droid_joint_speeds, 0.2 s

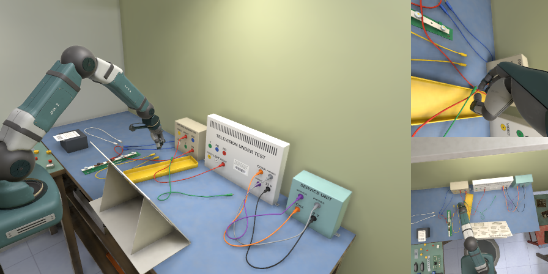R joints -15 40 96 14 -36, 648 150 110, 8 -35 -93, 71 68 -20, 4, tips 17 33 106, 18 61 108, 7 43 74. Torso joints 623. Base. Camera 13 -795 720, 63 64 -43, 73 -68 5

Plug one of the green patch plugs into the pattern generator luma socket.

[0.11, -0.08, 0.18, -0.11, 0.57, 0.96, 0.000, 0.000, 0.000, 0.000, 0.000, 0.000, 0.000, 0.000, 0.000, 0.000, 0.000, 0.000, 0.00]
